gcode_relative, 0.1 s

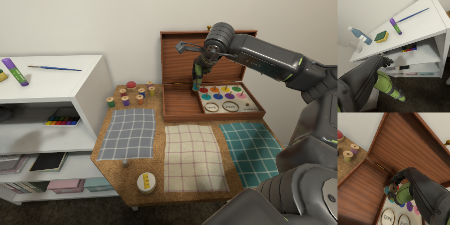R 482 -418 106, 1 0 -100, 87 -50 1, 23, tips 15 27 124, 23 65 125, 6 65 125, -10 42 56, -22 41 51. L 499 250 185, 0 0 -100, -100 0 0, 96, tips 15 12 123, 21 -106 124, 4 -106 125, -13 -107 122, -28 -104 102. Base. Head -31 43. Camera 92 -44 428, 62 -38 -68, -52 -85 0

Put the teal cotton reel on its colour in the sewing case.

T1 G91 G1 X-5.5 Y-13.6 Z-1.6 A-0.1 B0.1 C-1.9 S8.8
